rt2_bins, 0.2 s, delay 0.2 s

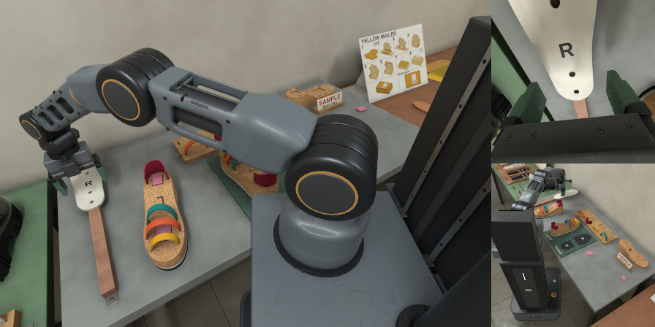R 637 -223 70, 0 1 -100, -86 -51 0, 89. Base. Camera 164 278 555, 5 -75 -66, -100 -2 -5

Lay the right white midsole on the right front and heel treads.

0 129 128 127 128 128 128 14 128 128 128
